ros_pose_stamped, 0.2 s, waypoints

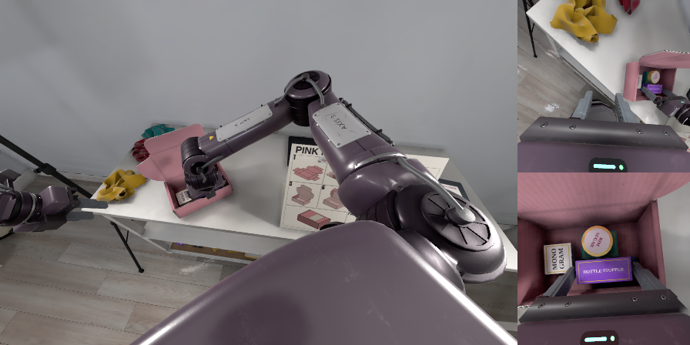R 517 -65 38, 41 -2 -91, -4 -100 0, 103. L 536 231 165, 22 -38 -90, -5 -93 38, 41. Base. Head -33 53. Camera 119 -39 610, 51 -33 -80, -54 -84 0
right_pose: {position: {x: 0.5173, y: -0.0646, z: 0.0382}, orientation: {x: 0.978, y: -0.017, z: 0.208, w: 0.006}}
right_gripper: {position: 0.1026}
left_pose: {position: {x: 0.5363, y: 0.2308, z: 0.1651}, orientation: {x: 0.975, y: -0.002, z: 0.113, w: 0.193}}
left_gripper: {position: 0.0405}
base: {forward: 0.0000, left: 0.0000, turn_left: 0.000}
head: {pan: -0.571, tilt: 0.918}

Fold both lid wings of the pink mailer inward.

right_pose: {position: {x: 0.5170, y: -0.0646, z: 0.0988}, orientation: {x: 0.979, y: -0.018, z: 0.205, w: 0.005}}
left_pose: {position: {x: 0.5360, y: 0.2305, z: 0.1655}, orientation: {x: 0.975, y: -0.002, z: 0.113, w: 0.193}}
base: {forward: -0.0002, left: -0.0009, turn_left: 0.001}
head: {pan: -0.569, tilt: 0.918}
